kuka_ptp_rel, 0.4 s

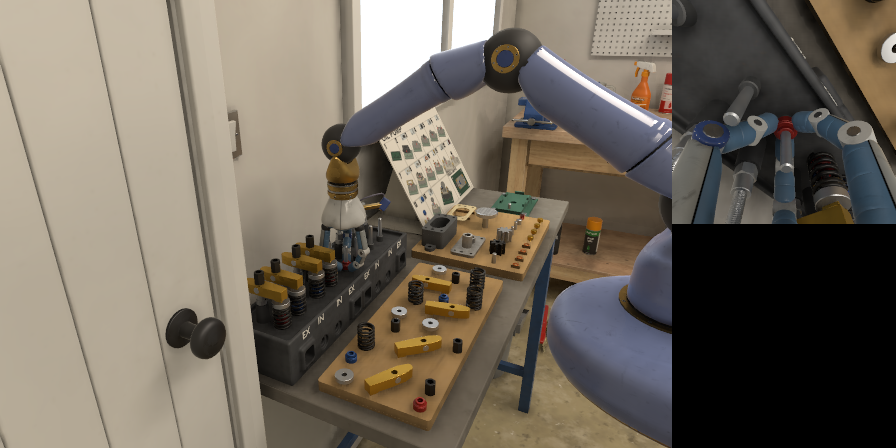R joints 6 52 13 73 -13 56 -103, 631 21 95, 0 0 -100, -39 92 0, 14, tips 0 -14 145, 14 8 145, -12 8 145. Torso joints 579. Base. Camera 141 823 594, 49 -77 -40, -85 -52 -3

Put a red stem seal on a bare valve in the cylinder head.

PTP_REL {A1 0.10, A2 -0.82, A3 0.14, A4 0.11, A5 0.11, A6 0.66, A7 -0.05}
GRIP(3.9)
SET_thumb({thumb_x -1.0, thumb_y -6.2, thumb_z 2.3})
SET_index({index_x 13.6, index_y 7.0, index_z 7.5})
SET_middle({middle_x -8.6, middle_y 2.3, middle_z 3.9})
